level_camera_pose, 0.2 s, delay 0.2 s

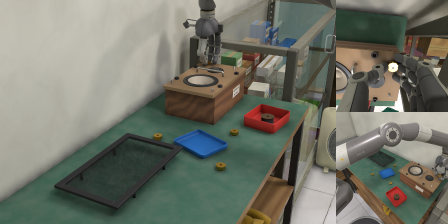R 156 537 1717, 2 100 3, 45 -3 89, 23, tips 0 -21 175, 30 13 176, 0 25 179, -30 12 176. Base. Camera 683, 0 41 91, 100 1 0
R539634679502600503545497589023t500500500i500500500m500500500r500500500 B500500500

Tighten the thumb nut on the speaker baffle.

R539634680504600501597496526008t500507498i500501500m500490498r500502501
